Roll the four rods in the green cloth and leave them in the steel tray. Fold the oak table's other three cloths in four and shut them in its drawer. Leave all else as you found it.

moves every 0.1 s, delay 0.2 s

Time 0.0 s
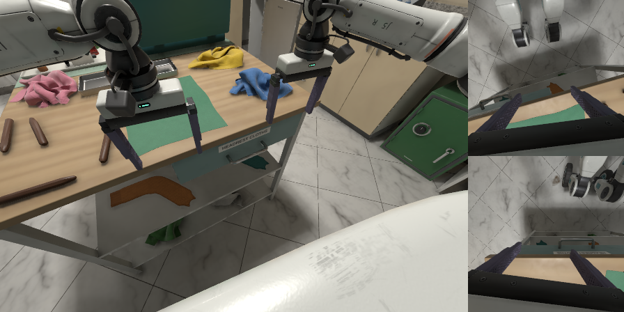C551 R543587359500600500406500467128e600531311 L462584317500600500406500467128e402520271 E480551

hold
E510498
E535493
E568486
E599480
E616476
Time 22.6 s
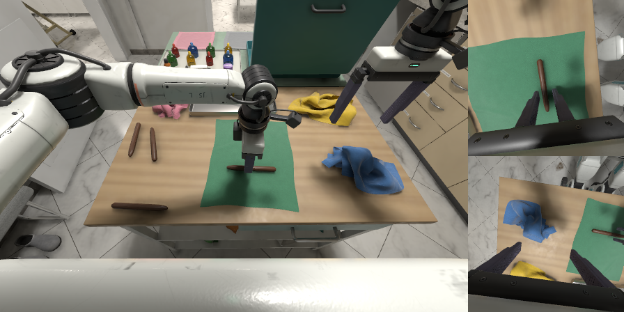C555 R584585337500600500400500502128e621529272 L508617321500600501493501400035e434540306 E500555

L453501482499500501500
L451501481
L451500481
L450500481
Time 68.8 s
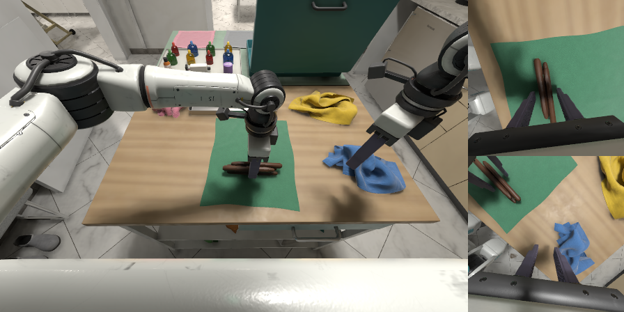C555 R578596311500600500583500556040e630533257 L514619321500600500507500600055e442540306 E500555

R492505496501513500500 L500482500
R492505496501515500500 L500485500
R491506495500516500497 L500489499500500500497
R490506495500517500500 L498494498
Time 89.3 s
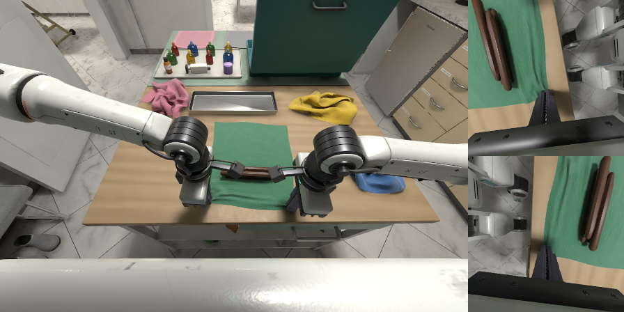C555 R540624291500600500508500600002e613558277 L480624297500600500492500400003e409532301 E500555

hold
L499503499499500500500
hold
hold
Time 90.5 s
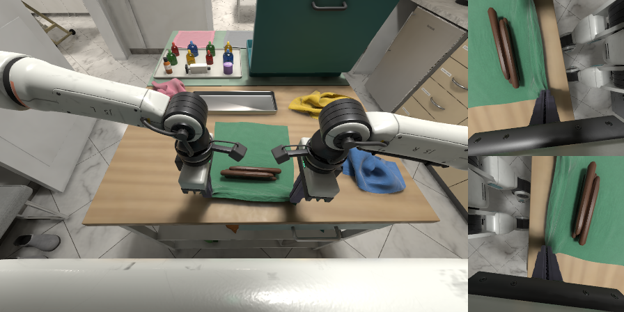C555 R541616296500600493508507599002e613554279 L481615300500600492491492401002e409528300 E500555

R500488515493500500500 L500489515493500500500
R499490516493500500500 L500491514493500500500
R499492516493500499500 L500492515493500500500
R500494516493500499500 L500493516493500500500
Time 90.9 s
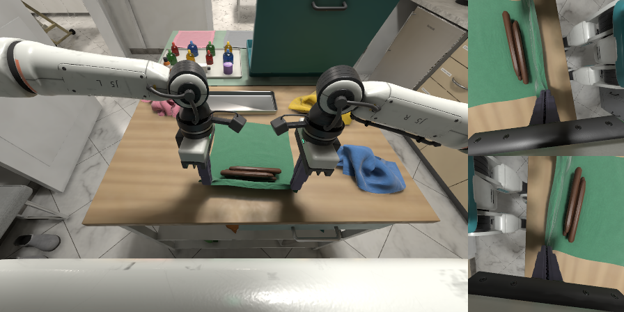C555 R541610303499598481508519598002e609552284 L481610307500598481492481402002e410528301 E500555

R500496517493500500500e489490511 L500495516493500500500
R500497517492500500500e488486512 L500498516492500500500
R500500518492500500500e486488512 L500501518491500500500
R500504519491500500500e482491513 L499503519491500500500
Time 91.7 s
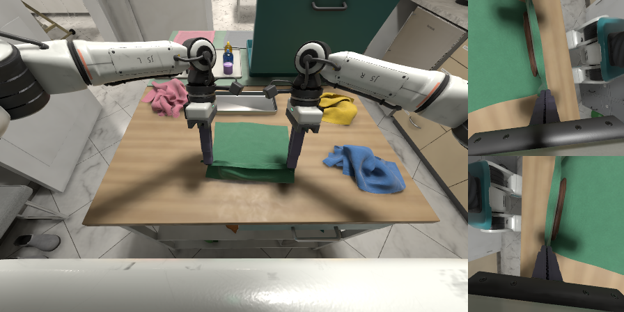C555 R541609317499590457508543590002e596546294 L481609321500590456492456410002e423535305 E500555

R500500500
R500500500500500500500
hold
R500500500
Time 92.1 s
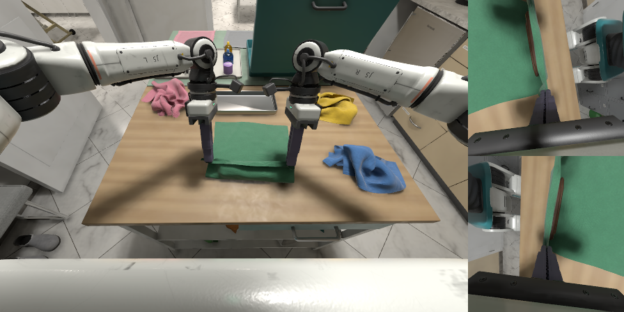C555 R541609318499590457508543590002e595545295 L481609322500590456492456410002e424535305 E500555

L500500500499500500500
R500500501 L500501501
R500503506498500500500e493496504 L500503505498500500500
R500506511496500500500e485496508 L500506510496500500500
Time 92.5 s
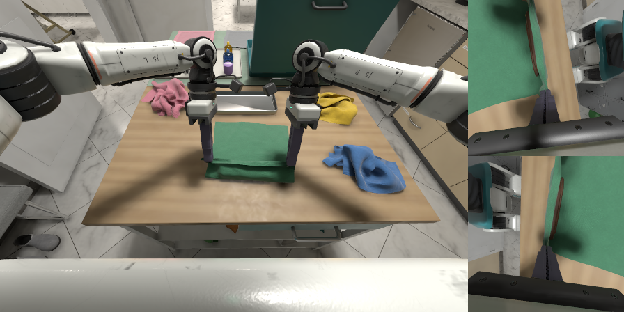C555 R541609318499590456508543590002e595545295 L481609322500590455492456411002e424536305 E500555

R500509514495500500500e482499508 L500509512496500500500
R500510513496500500500e481504508 L500510512496500501500
R500510510497500500500 L500510510497500501500
R500511508498500500500 L500511508497500500500
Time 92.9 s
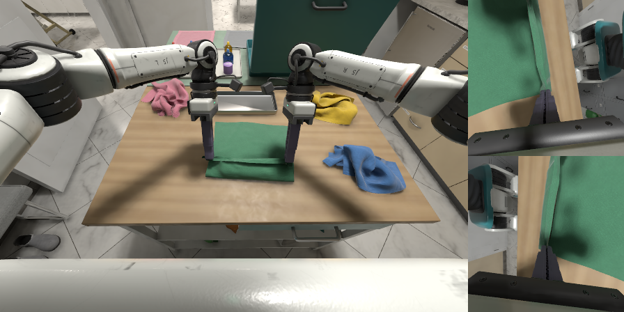C555 R541613323499587450508550587002e588545298 L481613327500587450492450414002e432540306 E500555

R500511506498500500500 L499511505
R500511503498500499500 L499511503499500500500
R500510500 L500510501499500500500
R500509499499500500500 L500509499
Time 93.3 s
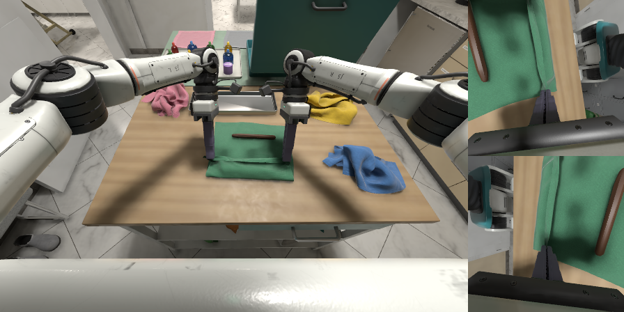C555 R541618326499585447508553584002e582548300 L481618329500585447492447416002e438544306 E500555

R500507499 L500507498499500500500
R500506498 L500506498
L500503499499500500500
L500501500
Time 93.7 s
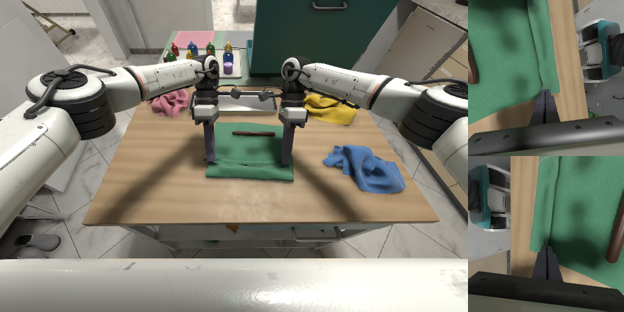C555 R541621325499584446508554584002e581550300 L481621329500584446492446416002e440546306 E500555

R500500500499500500500
hold
hold
hold
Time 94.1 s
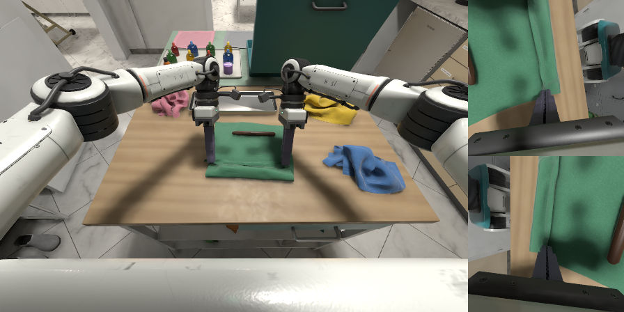C555 R541621325499584445508554583002e581550300 L481622329500584445492445417002e440547306 E500555

R500500500500500500506 L500500500500500500510
L500500500500500500507
hold
hold
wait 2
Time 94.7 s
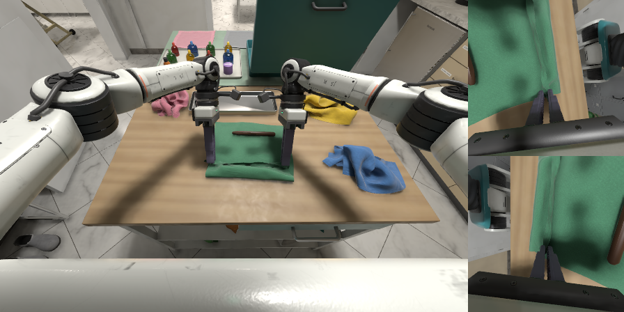C555 R541622325499584445508555583006e581550300 L481621329500584445492445417008e440547306 E500555

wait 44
R500500500500500500508 L500500500500500500506
hold
hold
L500499500
hold
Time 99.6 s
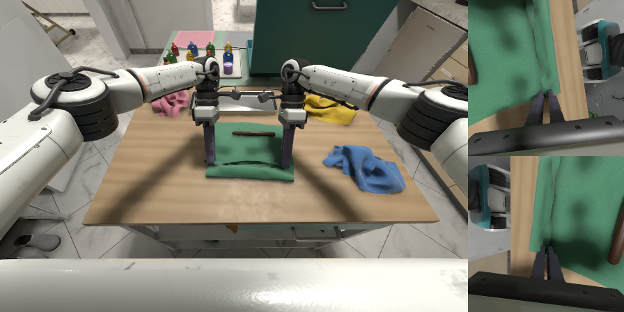C555 R541622325499584445508555583006e581550300 L481621329500584445492445417013e440547306 E500555

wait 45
R500499500500500500503 L500500500500500500504
R500496502 L500497503
R500492504500500500505 L500493505500500500506
R500490506 L500490506
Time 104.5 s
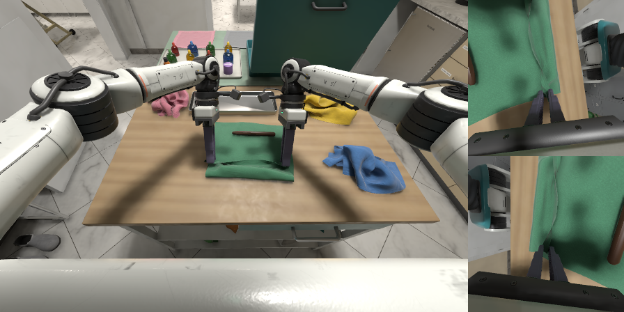C555 R541621325499584445508555583014e581550300 L481621329500584445492445417013e441546306 E500555

R500490508501500500503 L500490506500500500507
R497492512503500500500 L499490505501500500500
R494494515505500500504 L497491503502500500508
R490496519508499500500 L494493500504500499500
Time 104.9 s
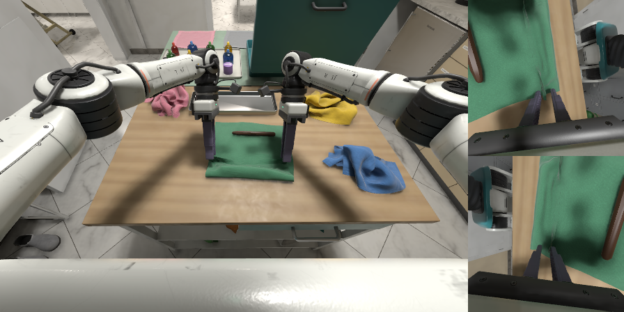C555 R541617329499584446508554584022e578547301 L481617332500584445492445417026e443544306 E500555

R486497523512499500504 L492494497506499499508
R482498525515500500500 L490494496508498498500
R480498526517500500503 L489494495509498497508
R480498527518500500500 L487494495510499497500
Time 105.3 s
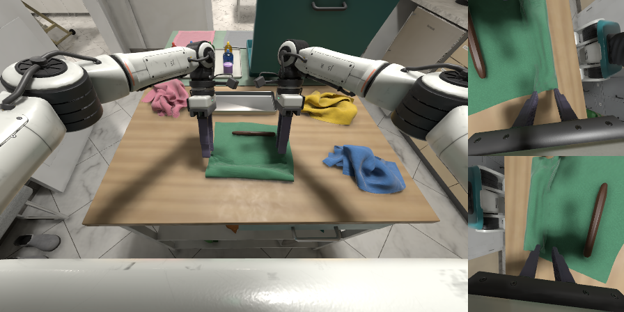C555 R536615338500591459507541591030e576544302 L479614331501588452492452413042e429540306 E500555

R480499527518500501504 L486494494511499497509e458485488
R480500526517499501500 L485495493512499496500e457485485
R481499524515500500503 L484496493513499496508
R483500519511500500500 L484496493513499496500
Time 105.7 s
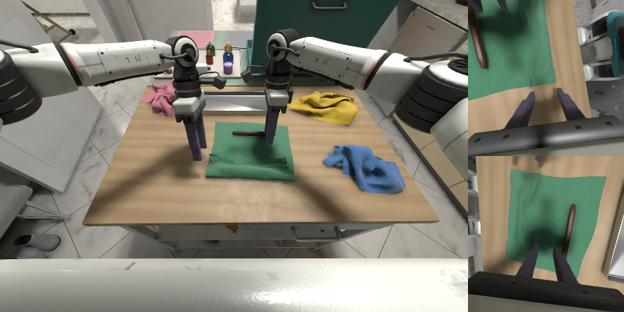C555 R527614350500599485507515599037e575541303 L473611329507594468492468406060e410533301 E500555

R487502515507500501500 L485496492512499496509
R492506511504500501500 L486496493511500496500
R495511507 L487497494510500497508
R496514504 L489497495508500498500
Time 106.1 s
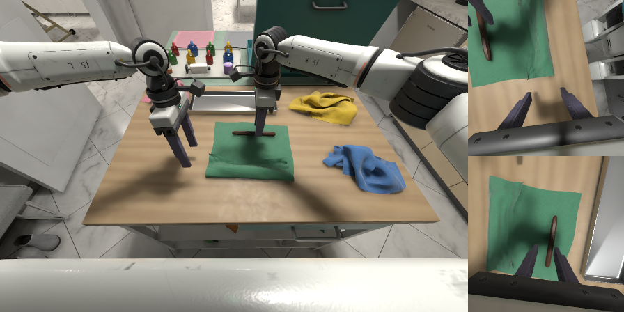C555 R521615358500600499507501600040e571541303 L466609326514598487492488401077e393530292 E500555

R497513504 L492497497506500498500
R499508502 L496499498503500499500
L498500499
R501500500 L500500500500500500500
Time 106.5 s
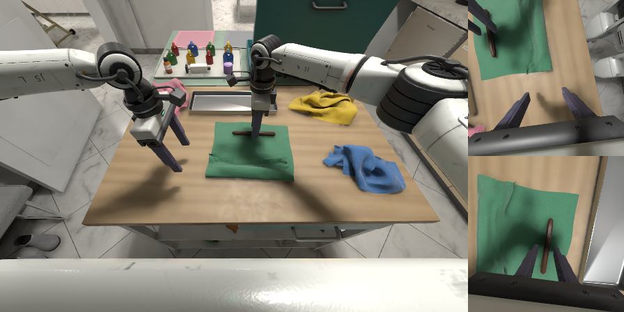C555 R519620360500600500507500600040e568544304 L461608324517598499492501400085e386529286 E500555

L500500500
hold
L501501501500500500488
R502501500 L508503505500500502500
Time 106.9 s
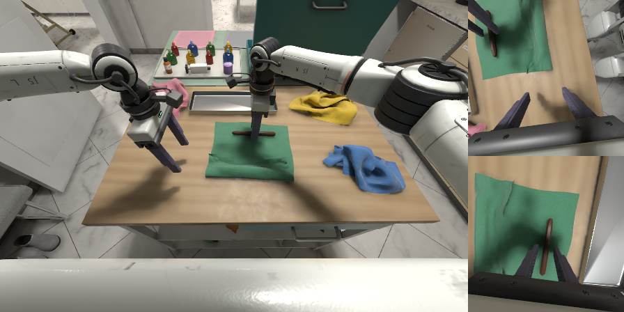C555 R519621360500600500507500600040e568543303 L461608324518598500492501400085e386529286 E500555

R504502500 L517506510500500505475
R507504500 L524509515500500507500
R508504499 L527510518500500507474
R507504499 L526510518500500507500
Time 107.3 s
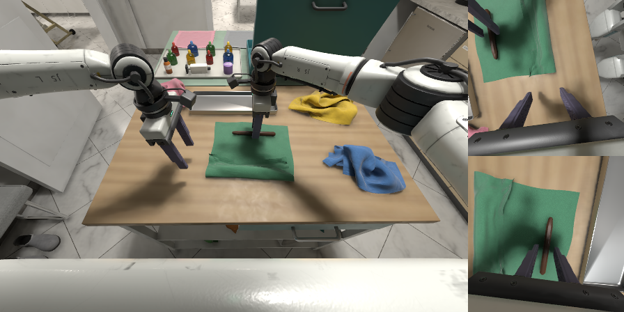C555 R521621360500600500507500600040e570544303 L468611328511599499492500400059e395529293 E500555

R506504500 L524511517500500507488
R505503500 L519511513501500505500
R503502500500500500460 L513510508501500503500e521502508
R501500500 L507510504e511502504
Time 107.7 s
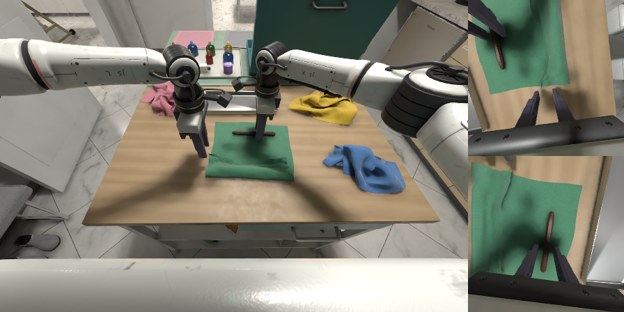C555 R524623359500600500507500600040e572545303 L478615335501600499492499400034e412531302 E500555

L502509502e505502502
R500500500 L499510500e500503500
L500510500e499507500
L500509500e501507501
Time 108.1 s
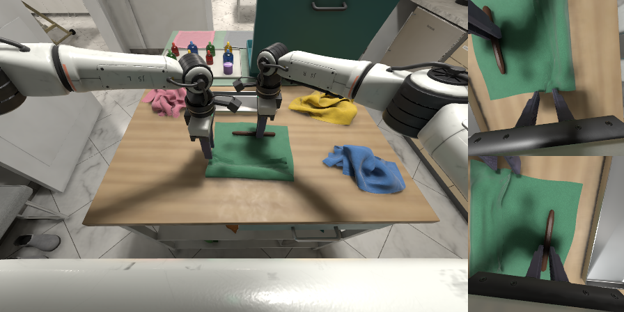C555 R524623360500600500507500600016e572545303 L480620336500600500492500400034e416532303 E500555

L500508501e501502500
Re500501500 L500507500e502503499
L500505500
hold
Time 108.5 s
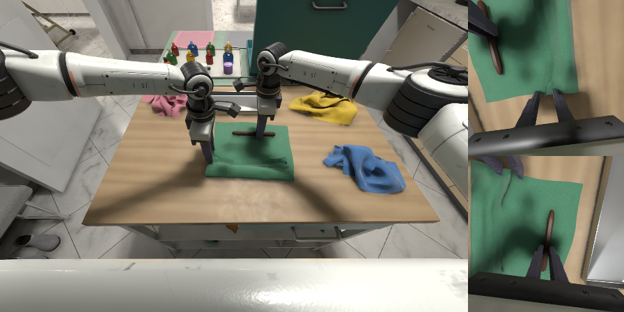C555 R524623359500600500507500600016e572544303 L480623336500600500492500400034e416534303 E500555

hold
L500500500
hold
L500500500500500500494
L500500499
L500500499500500500489
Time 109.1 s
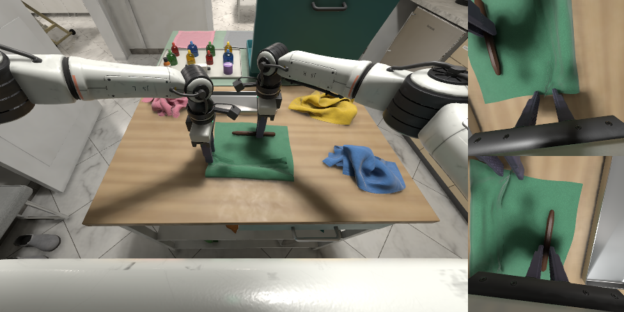C555 R524623359500600500507500600016e572545303 L480624336500600500492500400034e416535303 E500555

L500500498
L500500498500500500492
hold
L499500499500500500495
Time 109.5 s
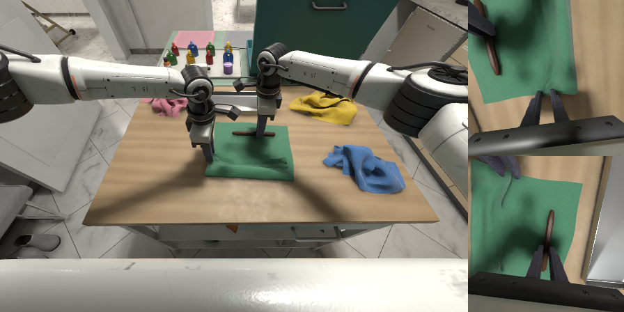C555 R524623359500600500507500600016e572545303 L480624335500600500492500400015e416535303 E500555

L499500498
L500500498500500500495
L500500498500500500495
L500500498
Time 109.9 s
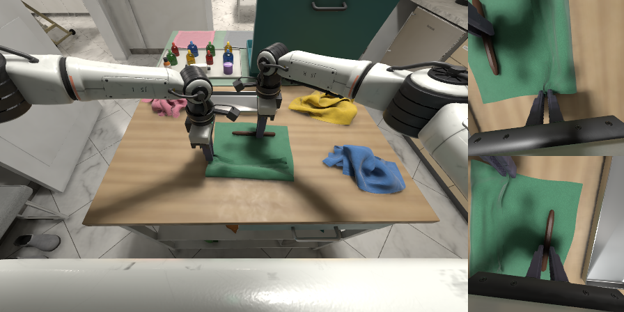C555 R524623359500600500507500600016e572545303 L480624335500600500492500400002e415535303 E500555

hold
L500501499
hold
hold
hold
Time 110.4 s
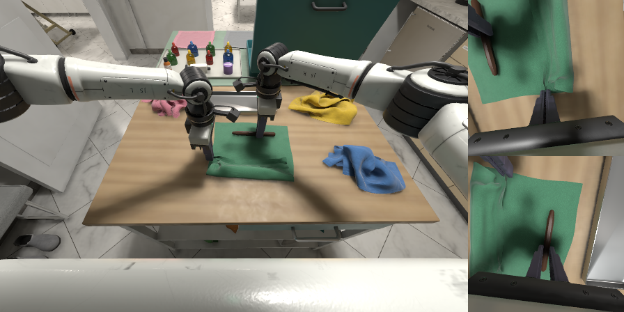C555 R524623359500600500507500600016e572545303 L480624334500600500492500400002e415535303 E500555

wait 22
R500498500 L500492499500500499500
R500494500 L500484498500500497500
R500491500 L500480498500500495500
R500491500 L500480497500500495500
R500492500 L500482495500500495500
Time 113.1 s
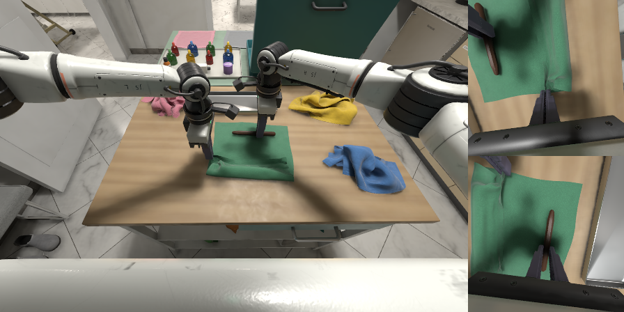C555 R524622359500600500507500600016e573543303 L480620333503600500492500400002e411532302 E500555

R501493500 L501484493500500494500
R500494498 L500485490500500494500
R498496495 L500486488499500494500
R496497492 L500488487499500494500
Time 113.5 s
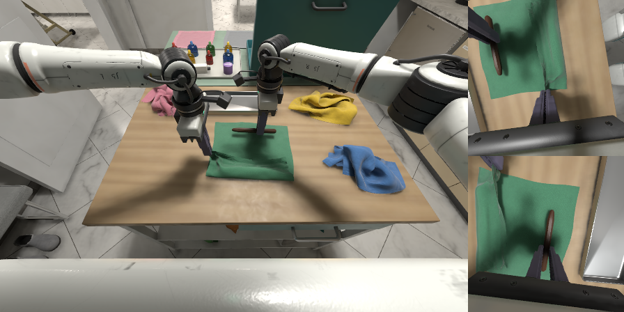C555 R524618359500600500507500600016e573542303 L480612331512599500492501400002e404530298 E500555

R495497490 L500490486500500494500
R494497487 L501491485500500493500
R494498485 L501493484500500493500
R494498486 L501495483499500493500
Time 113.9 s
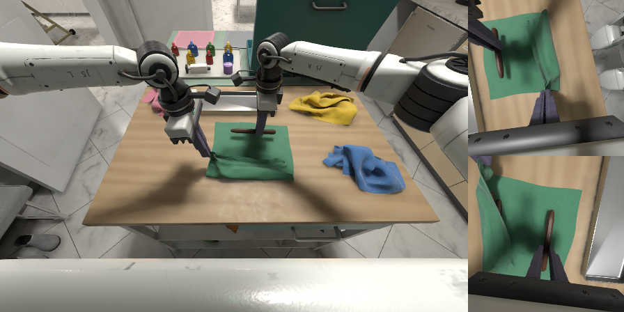C555 R522617355500600500507500600016e576541302 L480607325521598500492502400002e396530294 E500555

R494498487 L501495483499500494500
R495499488 L502496485500500494500
R497499491 L501497488500500495500
R499500495
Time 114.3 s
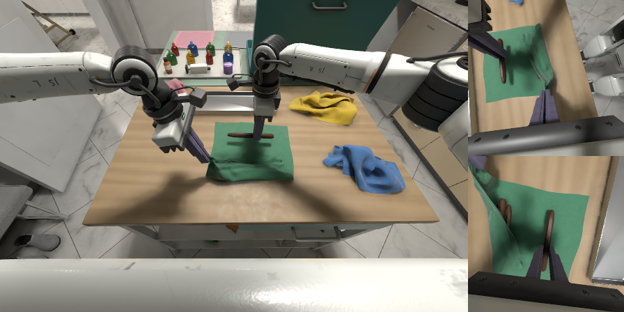C555 R519616349500600500507500600016e578541302 L480604318531595499492502400002e389531289 E500555

R499500498 L500500498
hold
hold
R493502499500505500500 L500500500500501499500
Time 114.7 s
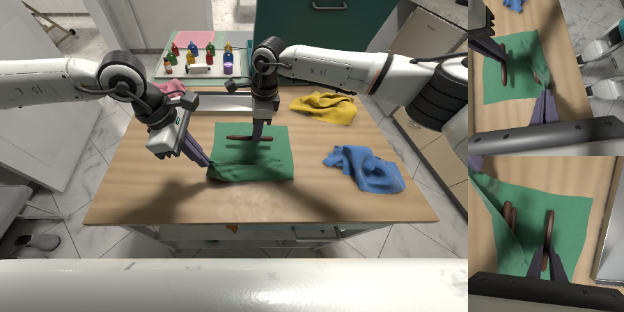C555 R519616347500600500507500600016e578540302 L480604315534594499492502400002e388532288 E500555

R485505497500510500500 L500499500500501498500
R480507496500513499500 L500499501500500496500
R477508495500515500500 L500499500500500496500
R476508494501516500500 L499499500500500496500
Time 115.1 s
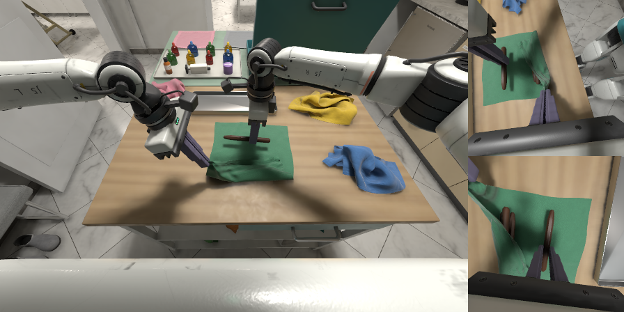C555 R514617347500600500517500599016e573542303 L480603315536593499492502400002e386533287 E500555

R477508494501515500500 L500499500500500495500e493500493
R482507494500512501500 L500499500500500495500e493500493
R487506492500509501500 L500499501500499496500
R491504490500505500500 L501499500500500497500
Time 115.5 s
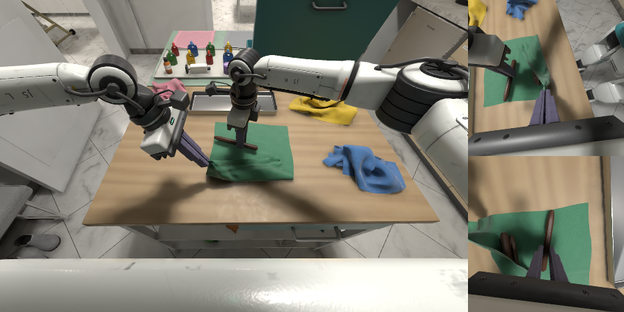C555 R504621344500600500539500592016e566544304 L480603315543590499492503400002e383533284 E500555

R495503488500502500500 L500499499500500498500
R498502487500501500500
R500502487 L500500500500500499500
R502501490499499500500
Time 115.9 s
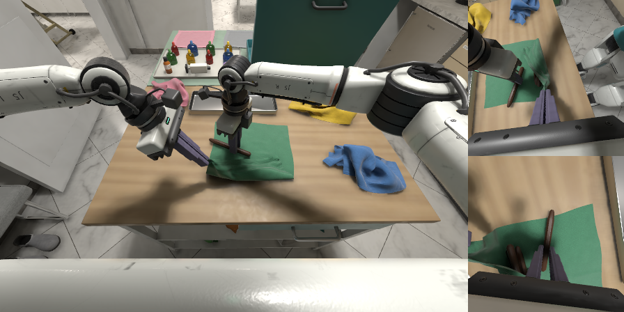C555 R501622339500600500545500589016e567544304 L480602315547588499492503400002e382534282 E500555

R503500493499498500500
R506500494500496500500
R509500495500493500500
R511500496500492500500
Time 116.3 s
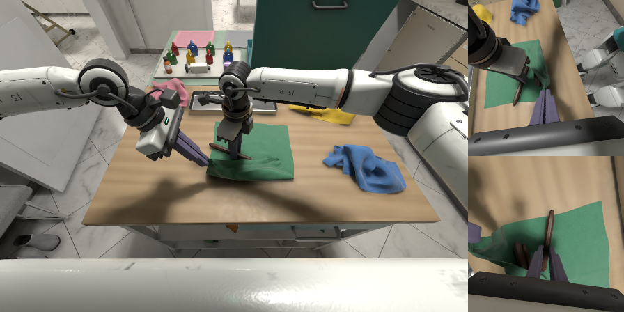C555 R502622335500600500544500590016e570544303 L480602315547588499492503400002e382534282 E500555

R512500496500491500500
R511500496500491500500
R510500496499492500500
R510500497499493500500
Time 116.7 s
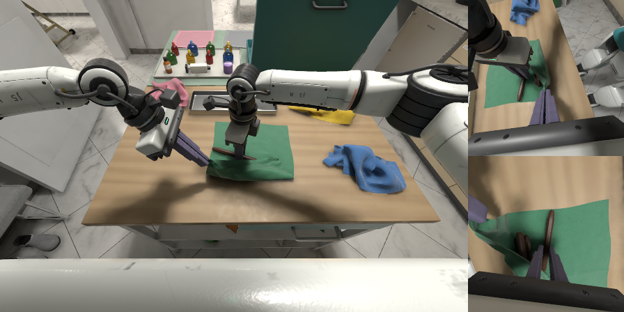C555 R507623333500600500532500595016e575544302 L480602315547588499492503400002e382534282 E500555

R510500497500493500500
R509500497500493500500
R509500497500493499500
R509500497500493499500
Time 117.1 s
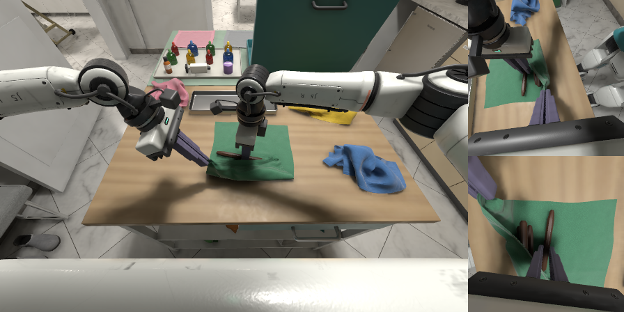C555 R511623332500600500521500598016e579544301 L480602315547588499492503400002e382534282 E500555

R509500497500494500500e508496498
R507500497500495500500
R505500498500496500500
R503501499
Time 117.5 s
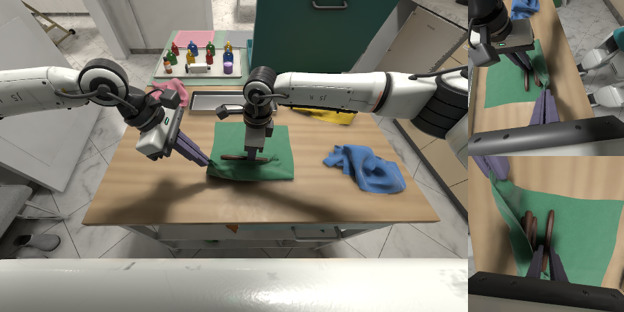C555 R515623330500600500511500599016e583543300 L480602315547588499492503400002e382534282 E500555

hold
hold
R500500500500499500510
R500500500500499500505
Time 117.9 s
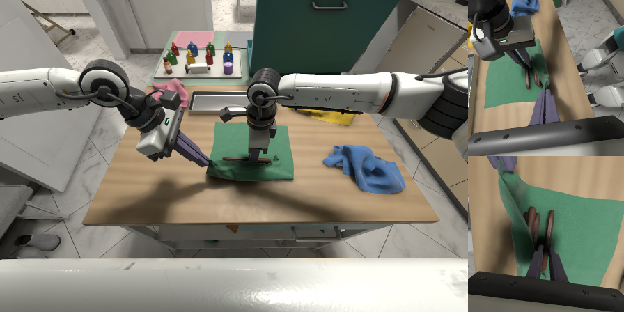C555 R516623330500600500508500600016e583543300 L480603315547588499492503400002e382534282 E500555

hold
hold
hold
hold
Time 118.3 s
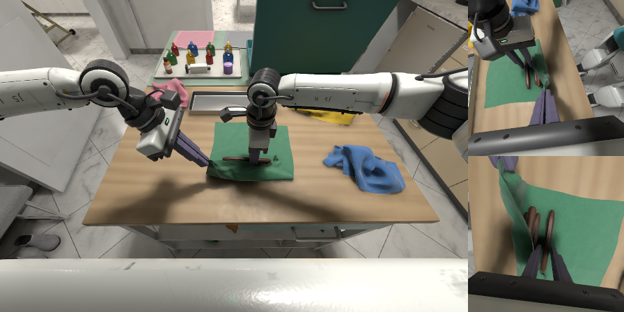C555 R516623330500600500507500600021e584543300 L480603315547588499492503400002e382534282 E500555

hold
R500498500
R500496500
R500491501
R500487501
R500482500
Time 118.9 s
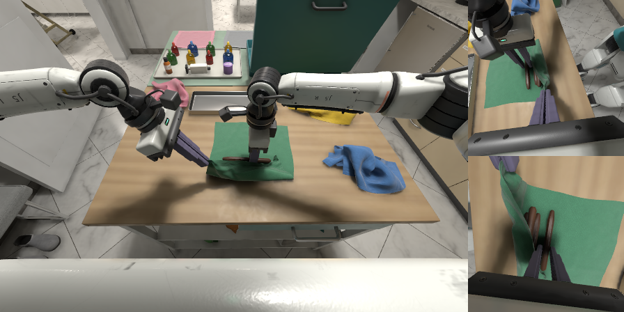C555 R516622330500600500507500600021e584542300 L480603315547588499492503400002e382534282 E500555

R500480500
R500484500
R501489500500500500504
R507494500
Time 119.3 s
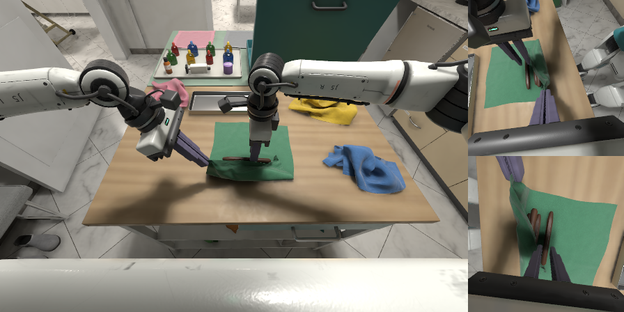C555 R516614330500600500507500600021e584538300 L480603315547588499492503400002e382534282 E500555

R515498502500501500508
R524500503
R532500503500500500512
R537500503
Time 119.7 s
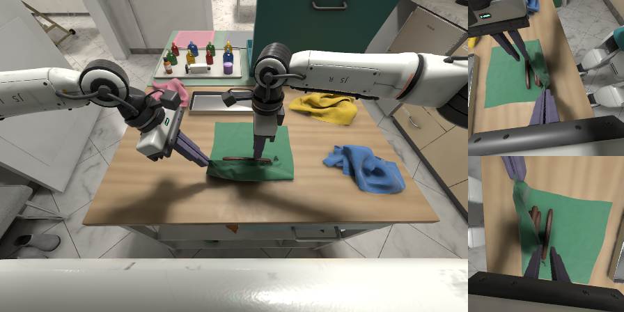C555 R520612331500600500508500600027e590537298 L480603315547588499492503400002e382534282 E500555

R537500504499500500503
R532500503
R525500502
R514500501
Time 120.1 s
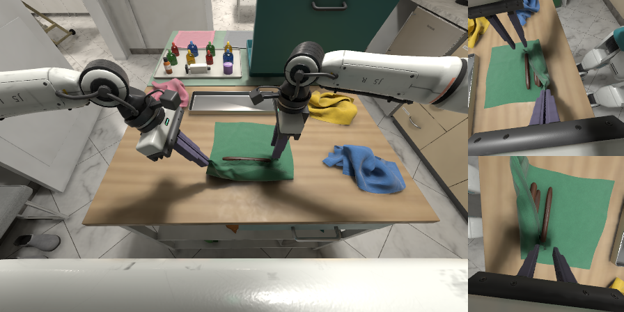C555 R536612332500600500508500600036e601537292 L480603315547588499492503400002e382534282 E500555

hold
hold
hold
R494503499500500500503
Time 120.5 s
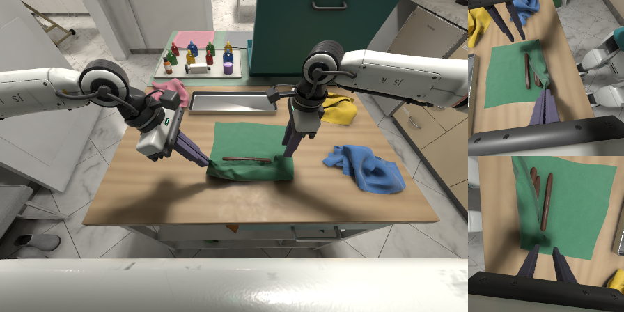C555 R541612332500600500508500600036e603537290 L480603315547588499492503400002e382534282 E500555

R489507497500500500504
R488509496
R489510496
R493511498
